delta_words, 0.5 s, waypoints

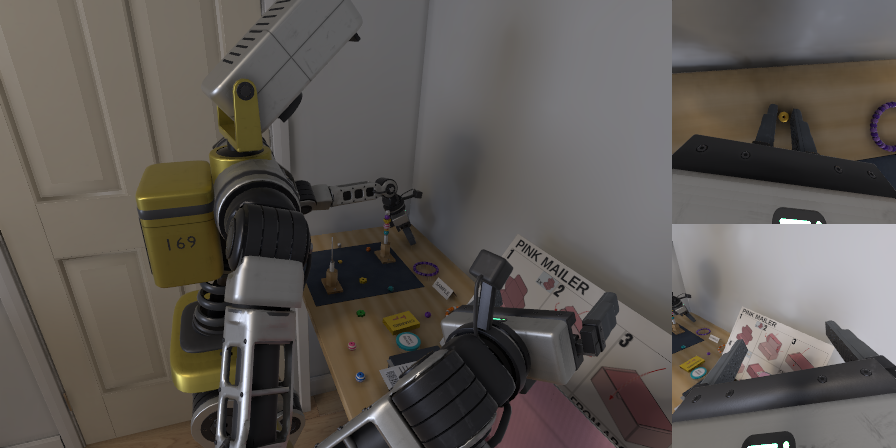R 233 271 363, 72 7 69, 65 -41 -64, 110. L 257 635 1199, 47 88 -1, -1 0 -100, 20. Base. Camera 648, 0 44 90, 100 0 0

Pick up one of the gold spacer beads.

R away 1 L up 15 near 1 tipaway 0 close 20 B500500500
